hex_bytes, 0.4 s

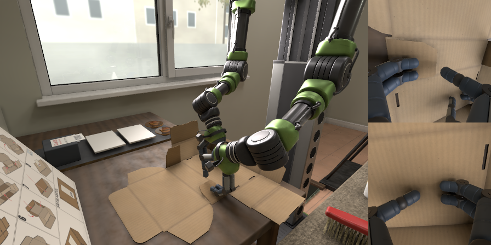R 98 408 667, -10 99 -9, -62 1 78, 30, tips 0 -23 127, 12 23 130, -12 24 128. L 73 389 523, -36 90 25, -52 -41 75, 33, tips 0 25 130, 12 -25 131, -12 -25 131. Base. Camera 410, -1 34 94, 100 2 0

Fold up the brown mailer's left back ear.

800800800800800800C0480080080080080080080080080083F86B4A585D7FA7FFBB68008008008008008008007FF7EF800800800
